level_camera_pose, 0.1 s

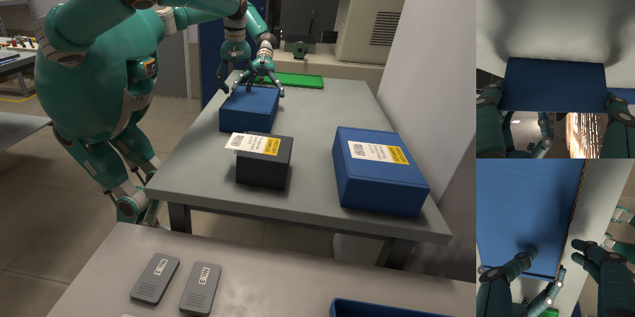R 5 309 909, 6 100 6, -100 6 0, 52, tips 0 -37 145, 12 32 147, -12 32 147. L 79 342 960, -16 53 -83, 98 -1 -19, 126, tips 0 82 141, 12 -78 144, -12 -82 140. Base. Camera 1246, 2 54 84, 100 -3 0
R501577477506600506400506500052t500500500i500500500m500500500 L520586490484553417598499481126t500500500i500500500m500500500 B500500500

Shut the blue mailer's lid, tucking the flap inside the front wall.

R501579477504600506400504500046t500507500i500501500m500501500 Lt500477508i500528508m500506503
